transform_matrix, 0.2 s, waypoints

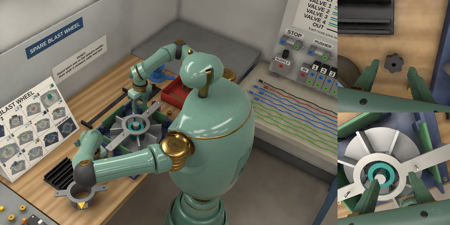R 401 -82 156, 1 1 -100, -29 -96 -1, 54. L 427 257 24, 0 0 -100, -32 -95 0, 54. Base. Camera -318 1110 1438, 31 -66 -69, -88 -47 5
right matrix: 0.956 -0.294 0.007 0.401 -0.294 -0.956 0.011 -0.082 0.004 -0.013 -1.000 0.156; gripper: 0.054
left matrix: 0.948 -0.319 -0.002 0.427 -0.319 -0.948 0.001 0.257 -0.002 0.000 -1.000 0.024; gripper: 0.054
base: 0.000 0.000 0.000

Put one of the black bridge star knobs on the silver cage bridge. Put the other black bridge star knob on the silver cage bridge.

right matrix: 0.852 -0.524 0.003 0.411 -0.524 -0.852 0.003 -0.145 0.001 -0.004 -1.000 0.151
left matrix: 0.948 -0.318 -0.001 0.427 -0.318 -0.948 0.001 0.257 -0.001 -0.001 -1.000 0.024
